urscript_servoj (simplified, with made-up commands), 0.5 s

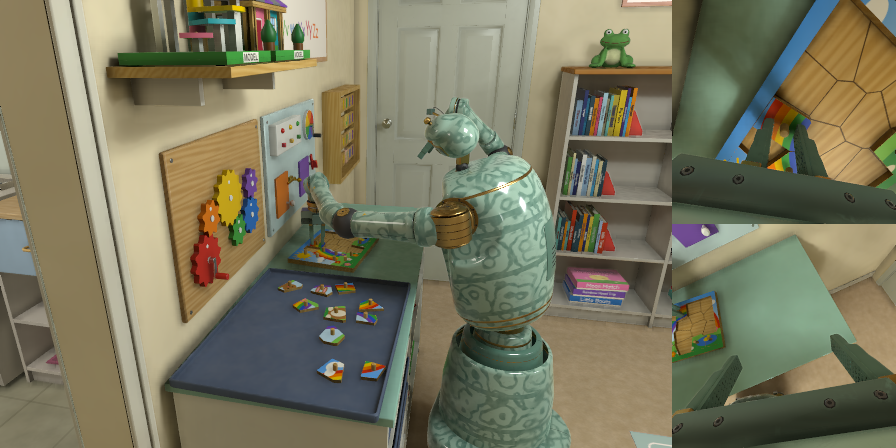R joints 100 96 -23 131 157 -132 88, 391 -397 298, 56 0 -83, 1 -100 0, 110. L joints 99 -1 -67 52 111 -127 30, 660 14 33, 0 1 -100, -89 -45 -1, 26. Torso joints 129. Base. Camera -98 1433 686, 41 -85 -34, -90 -43 -1
right: servoj([1.7462, 1.6700, -0.3986, 2.2808, 2.7353, -2.2975, 1.5305])
right: rq_move(0)
left: servoj([1.7342, -0.0184, -1.1642, 0.9135, 1.9384, -2.2131, 0.5311])
left: rq_move(194)
set_torso([0.129])
set_base([0.000, 0.000, 0.0000])

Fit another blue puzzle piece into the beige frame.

right: servoj([1.7461, 1.6696, -0.3993, 2.2806, 2.7345, -2.2971, 1.5301])
left: servoj([1.8116, 0.0010, -1.1772, 0.9795, 2.0914, -2.3165, 0.6600])
set_base([0.000, 0.000, 0.0002])
